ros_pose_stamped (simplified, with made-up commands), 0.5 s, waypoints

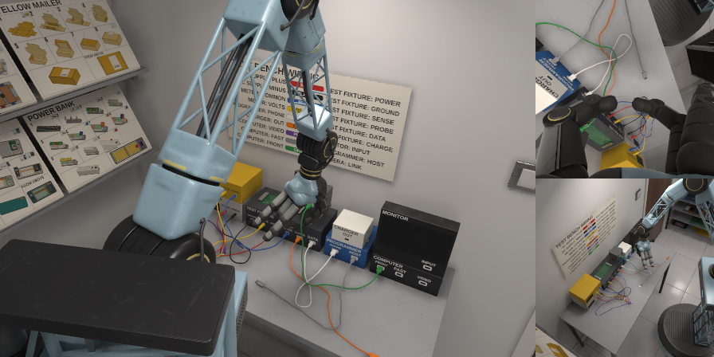R 569 -195 234, 0 11 -99, -56 82 9, 22, tips 0 -24 158, 30 119 162, 0 22 160, -30 125 157. Base. Camera -403 -237 975, 85 12 -52, 15 -99 2
pose: {position: {x: 0.5691, y: -0.1949, z: 0.2339}, orientation: {x: -0.292, y: 0.955, z: 0.053, w: 0.018}}
gripper: {position: 0.0221}
thumb: {thumb_x: 0.0000, thumb_y: -0.0238, thumb_z: 0.1581}
index: {index_x: 0.0303, index_y: 0.1191, index_z: 0.1619}
middle: {middle_x: 0.0000, middle_y: 0.0217, middle_z: 0.1600}
ring: {ring_x: -0.0303, ring_y: 0.1248, ring_z: 0.1570}
base: {forward: 0.0000, left: 0.0000, turn_left: 0.000}

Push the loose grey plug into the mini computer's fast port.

pose: {position: {x: 0.5300, y: -0.1058, z: 0.1937}, orientation: {x: -0.499, y: 0.865, z: 0.041, w: -0.024}}
gripper: {position: 0.0225}
thumb: {thumb_x: 0.0000, thumb_y: -0.0240, thumb_z: 0.1573}
index: {index_x: 0.0303, index_y: 0.1241, index_z: 0.1572}
middle: {middle_x: 0.0000, middle_y: 0.0222, middle_z: 0.1602}
ring: {ring_x: -0.0303, ring_y: 0.1248, ring_z: 0.1562}
base: {forward: 0.0003, left: 0.0000, turn_left: 0.000}
